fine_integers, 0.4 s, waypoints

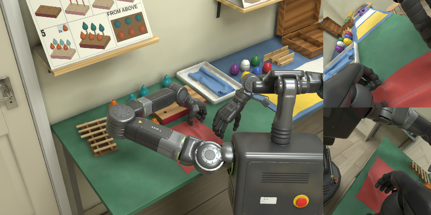R 356 115 68, 0 0 -100, -59 81 0, 60, tips 15 9 125, 21 85 126, 4 85 125, -12 85 122, -28 87 109. L 485 234 16, 1 -1 -100, -60 80 -2, 37, tips 15 -18 125, 21 -70 125, 4 -72 125, -13 -70 121, -27 -72 109. Base. Camera -764 358 1083, 78 2 -62, 3 -100 0
35579,11549,6836,-9780,29847,62,6020,1482,941,12456,2085,8455,12580,354,8467,12543,-1212,8509,12200,-2776,8708,10939,48531,23408,1558,-9877,29730,-256,3740,1486,-1837,12467,2099,-6956,12534,401,-7198,12516,-1273,-6953,12138,-2721,-7200,10926,0,0,0

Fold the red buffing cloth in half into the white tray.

35630,11521,6830,-9779,29853,68,6027,1495,942,12461,2144,8519,12606,361,8493,12540,-1208,8529,12201,-2781,8725,10934,48632,23328,1239,-9874,29740,-431,0,1872,-5990,10968,1998,-4601,11802,404,-5705,12106,-1273,-6253,12138,-2734,-6366,10933,22,-8,-6
